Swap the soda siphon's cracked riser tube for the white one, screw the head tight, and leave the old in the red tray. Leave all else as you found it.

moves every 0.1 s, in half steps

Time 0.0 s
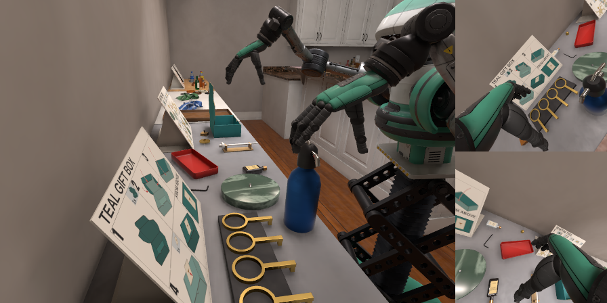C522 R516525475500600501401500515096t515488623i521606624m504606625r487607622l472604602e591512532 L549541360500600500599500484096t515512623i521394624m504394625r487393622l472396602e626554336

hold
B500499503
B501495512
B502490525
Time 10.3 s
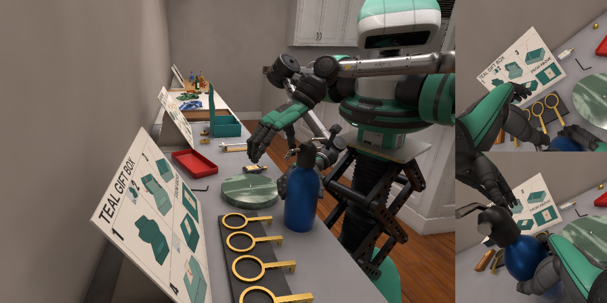C522 R553589398486543411401500516077t515502624i522592625m504595625r488594621l473591609e550518490 L529560394500600500597500523091t521506624i521400625m504400625r488400622l472400605e635505375

L533498444500500500500t495494501
L549500459t493496500
L560500477t493500500
L564498499t493503499e562492482
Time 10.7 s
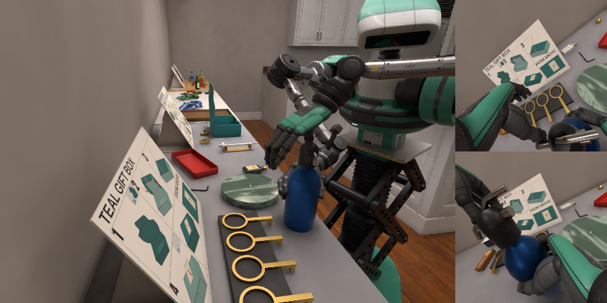C522 R553589398486543411401500516077t514502624i522592625m505595625r488594621l473591609e550518490 L540559387500600500597500523083t516499626i521400625m504400625r488400622l472400605e645505370

Rt502546493 L563498519t495505499e552478493
L551498539t496507498e539472500
L536500553t498508498
L518500562t500508498
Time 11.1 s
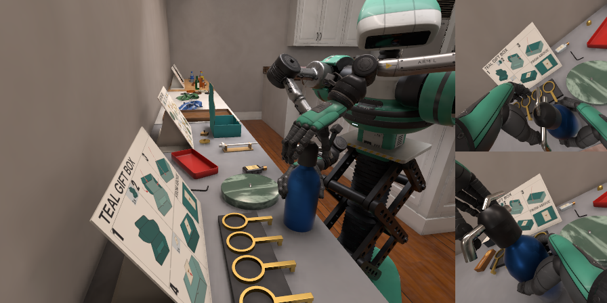C522 R553589399485542411401500516077t514502624i522592625m505595625r488594621l473591609e550518490 L550559396500600500597500523087t510502624i521400625m504400625r488400622l472400605e653501370

L498498565t503507499
L476498560t504507499
Rt503545493 L457498550t506505500
L459498535t507503500
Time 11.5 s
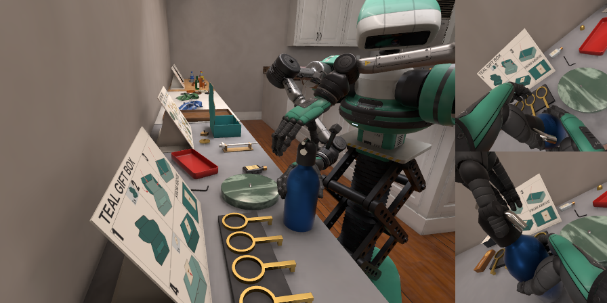C522 R553589399485542411401500516076t516502624i521592625m504595625r488594621l473591609e550518490 L544559407501600499597499522095t510511623i521400625m504400625r488400622l472400605e645497374

Lt508500501
R505500497500500500500 L495498503t507497501
R505498497 Lt506496501
Lt505495501
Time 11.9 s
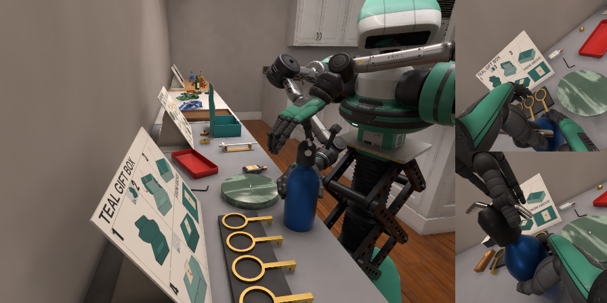C522 R553589399486542411401500516076t516502624i521592625m504595625r488594621l473591609e550518490 L543559408500600500597500522094t515510623i521400625m504400625r488400622l472400605e642497375

L484500500t504495501
L458500498t504495501
L444498489e455520511
L444498473t501495501e464546497
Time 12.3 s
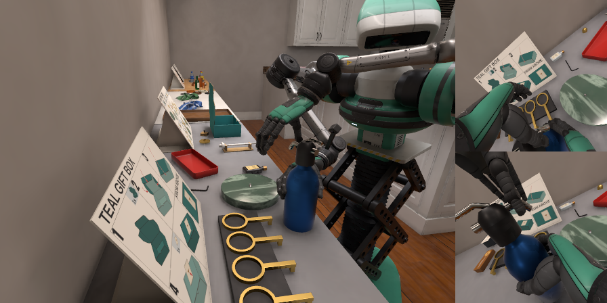C522 R552589399486542411401500516076t516502624i521592625m504595625r488594621l473591609e550518490 L534559407501600500598499522093t518508624i521400625m504400625r488400622l472400605e637498377

L456498455t500495502e479552489
L473500441t499494502e493536489
L492500436t498493502e512508491
L514498439t496494501e526492489
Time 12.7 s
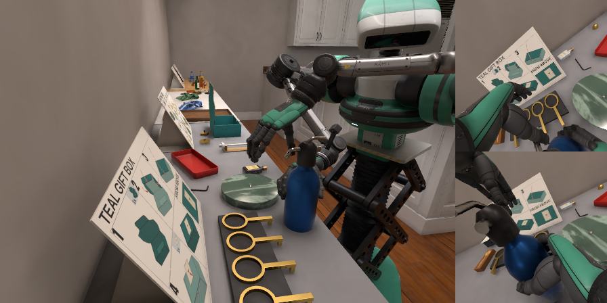C522 R553589398486543411401500516077t516502624i522592625m504595625r488594621l473591609e550518490 L529559394500600500597500523089t520505625i521400625m504400625r488400622l472400605e634505375

L532498447e545490483
L549500459t494498500e552502477
L560496475t493500499e559494479
L565498494t493503499e560486485
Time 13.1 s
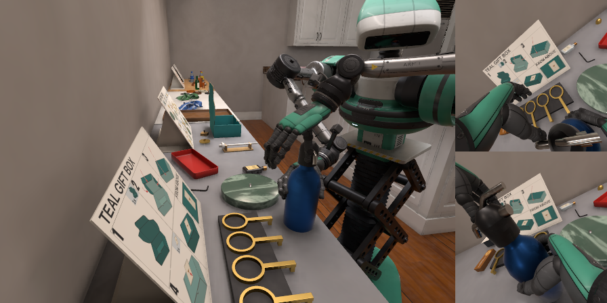C522 R553589398486543411401500516077t514501624i522592625m505595625r488594621l473591609e550518490 L540558387500600500597500523083t516498626i521400625m504400625r488400622l472400605e645504371

L560496518t495505499e555482490
L555500538t497507498
R498500500 L538500552t499507498
L519500561t501508498
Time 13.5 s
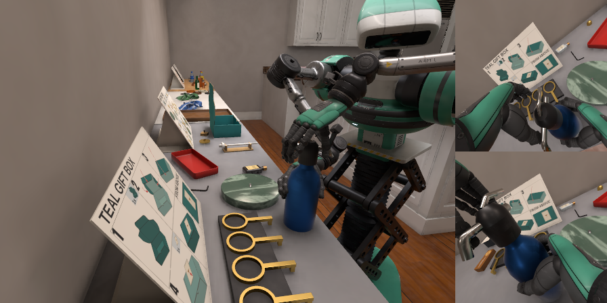C522 R553589399485542411401500516077t514502624i522592625m505595625r488594621l473591609e550518490 L550559395500600499597500523087t511502624i521400625m504400625r488400622l472400605e653501370

L500498564t502508499
L480498561t504507499
L461498551t505505499
L447500536t506502500
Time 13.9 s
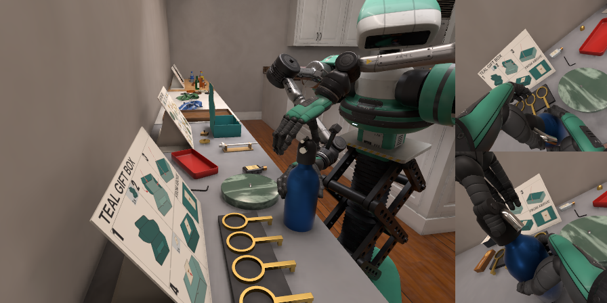C522 R553589399485542411401500516076t516502624i521592625m504595625r488594621l473591609e550518490 L544558407501600499597500522095t510510623i521400625m504400625r488400622l472400605e646497373

L445500518t507500500
L452498500t507497501e460508514
L476498494500494502500t504495502i500507500m500506500r500506500l500501501
L511502493500484502500t501495502i500512500m500511500r500511500l501506503
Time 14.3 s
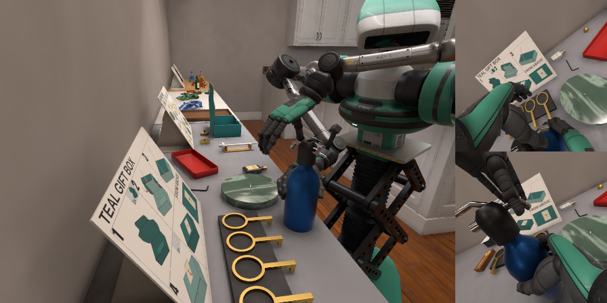C522 R553590398486543411401500516076t515502624i522592625m505595625r488594621l473591609e550518490 L537559407501600500597499525089t516508624i521405625m504404625r488404622l472401605e638498377

L534504496499476502500t499497501i500511500m500512500r500511500l501508504
L544506493500474502500t499485502i500503501m500501500r500503500
L543506489500474500500t500468500i500509501m500502500r500501500l500504502
L541506483500474498500t500499499i500502500m500502500r500502500
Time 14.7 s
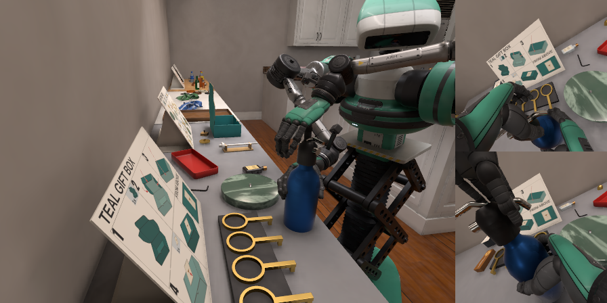C522 R553590398485543411401500516076t515502624i522592625m505595625r488594621l473591609e550518490 L546560405500600500590500543057t515486626i521416626m504411625r488411622l473409609e642496376

L536506481500474500500t500505498i500500499l500503501
L534506479500476500500t500507499i500498499m500501500
L524504482500482498500t500483499i500508500m500504500
L512500491500490498500t500499500i500499500m500501500
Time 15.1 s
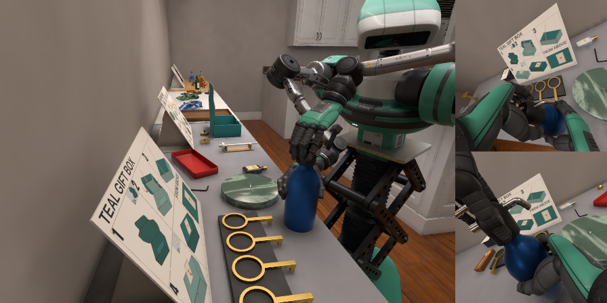C522 R553590398485543411401500516076t515502624i522592625m504595625r488594621l473591609e550518490 L552561401500600500582500557055t515486625i521419626m504415625r488413622l473413610e647495374

Lt500502500
L500500502
hold
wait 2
L501498504
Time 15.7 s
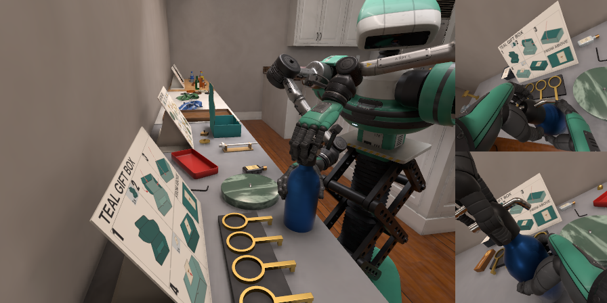C522 R553590398485543411401500516076t515502624i522592625m504595625r488594621l473591609e550518490 L552561401500600500582500558063t515492625i521414625m504414625r488413622l473413610e647495375

hold
hold
hold
L502500501t500495500i500506500m500506500r500506500l500502499
L503500503t500490500i500511500m500511500r500511500l500508499
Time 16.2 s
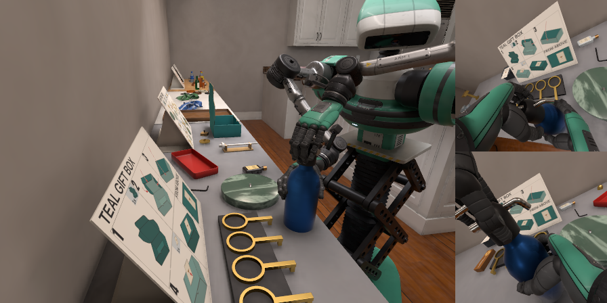C522 R553590398485543411401500516076t515502624i522592625m504595625r488594621l473591609e550518490 L552561401500600500582500558057t515490625i521417625m504418625r488417622l473415610e646494375

Lt500489500i500512500m500512500r500512500l499507499
Lt500490500i500512500m500512500r500512500l499505498
Rt504545493i498476499m499485499r501491501 Lt500498500i500501500m500501500r500505500l499506499
Lt500491498i500504499m500502499
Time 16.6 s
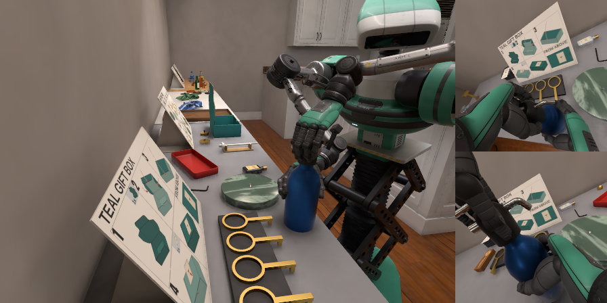C522 R553589399485542411401500516076t515502624i521592625m504595625r488594621l473591609e550518490 L552561402500600500582500558043t515482625i521425626m504424626r488429622l472425609e646494375

Lt502473493i499512497m500506497
Lt504461486i499522494m500513496
Li499523494
L500494502t503461484i499527492m501518495r500503500l500503500
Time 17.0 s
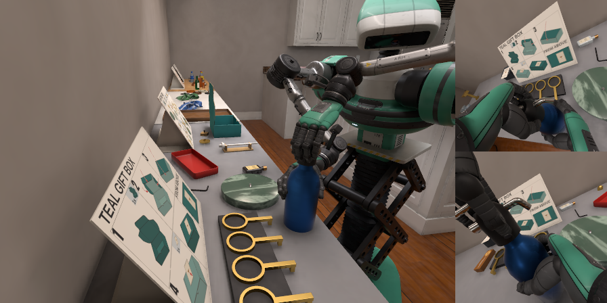C522 R553589398485543411401499516076t515502624i521592625m504595625r488594621l473591609e550518490 L552561402500600500582500557038t516477624i521425625m503423625r488428622l472427609e646494375

L500490502t503462485r500504500l500504500
hold
L502494500
hold
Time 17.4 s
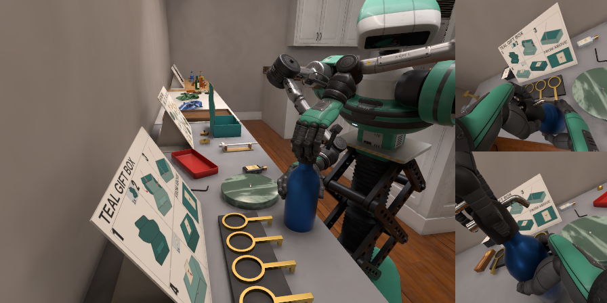C522 R553589398485543411401499516076t516502624i521592625m503595625r488594621l473591609e550518490 L552560402500600500582500558038t516478624i521425625m504424626r488432622l472430609e647494375

Lt503463485i499526493m501517495
L500496500t502464486i499525493
L500478502t502465487m501516495
Rt502535497i499482500m500489499r501494501 L500460502t502466487
Rt500512501i500494501m500496500r500498500 L502450500i499524494e512494499
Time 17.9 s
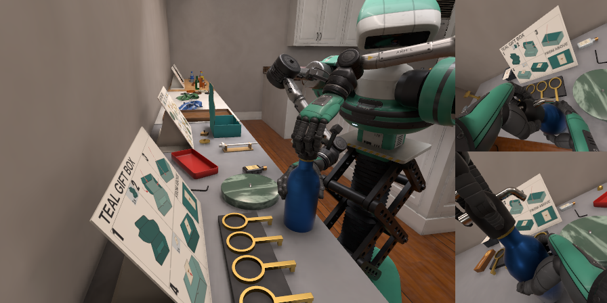C522 R553589398485543411401499516077t516502624i521592625m503595625r488594622l473591609e550518490 L552556402500600500582500558038t515478624i521425625m504424626r488432622l472431609e648493375

Rt500499500i500501500m500501500r500501500 L509450494t502466488e518496498
Rt500499500i500501500m500501500r500501500l500501499 L533460477m501515496
Rt500499500i500501500m500502500r500502500l500502499 L560472460
Rt500499500i500502500m500502500r500503500l500504499 L572484451500502500500
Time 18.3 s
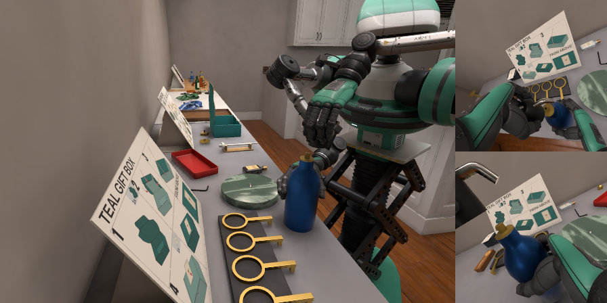C522 R553589398485542411401500516082t515498624i521594625m503596625r488595622l473591608e550518490 L559548397500600500582500558039t515478624i521425625m504424626r488432622l472431609e657493373

Rt501495500i500505500m500505500r500505500l500507497 L574490450t502467489i500522494
Rt500490499i500508500m500509500r500508500l500510495 L573494453
R501498504t500491499r500507500l500507496 L573496453
R502484518i500505499r500506500l499507497 L572496451t502468490
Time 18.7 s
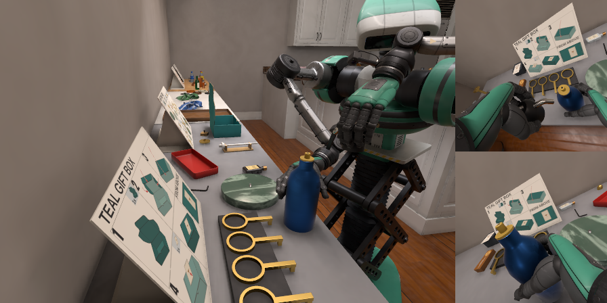C522 R553589399485542411401500516096t515489623i521604625m503605625r487604622l473599605e550518490 L575546386500600500582500557039t515479624i522426625m504424626r488432622l472431609e676501369

R506466533i500503499l499506497 L572496451
R508442549i500502499 L573496453t503468489i498521495
R510422557 L569496456500502498500i498520495
R507408544e495430555 L543496473
